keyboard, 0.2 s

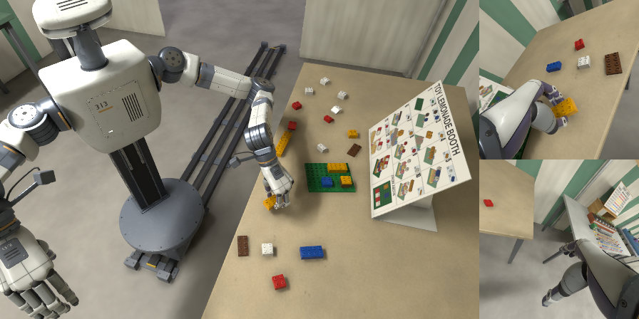R -371 565 188, 0 100 0, 64 0 -77, 96, tips 15 -12 123, 21 106 124, 4 106 125, -13 107 122, -28 104 102. L 84 793 505, 0 100 0, -59 0 81, 26, tips 15 -27 124, 24 -67 125, 6 -68 125, -9 -40 62, -21 -40 56. Base. Camera 838, -3 76 65, 100 3 0

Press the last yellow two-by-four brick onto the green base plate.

L> d34 r7 w30 e8 x15 ring 0 0 -2 little 0 0 -2
